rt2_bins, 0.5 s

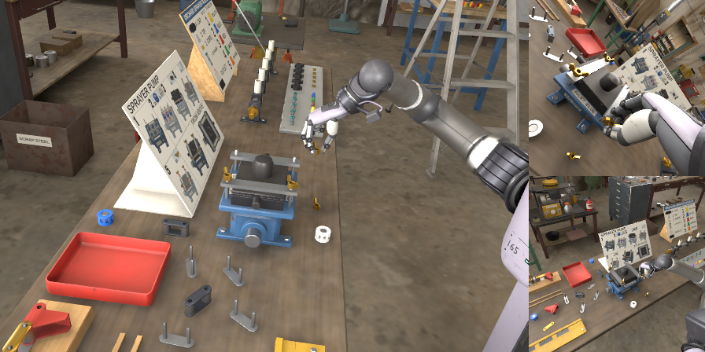R 446 -318 191, 1 0 -100, 95 -31 1, 8, tips 12 28 104, 20 47 105, 5 50 105, -8 36 47. Base. Camera 805 552 677, -23 -82 -52, -97 22 8

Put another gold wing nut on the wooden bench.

0 120 131 56 127 128 127 255 128 128 128 128 128 128 128 128 128 128 128 128 128 128 128
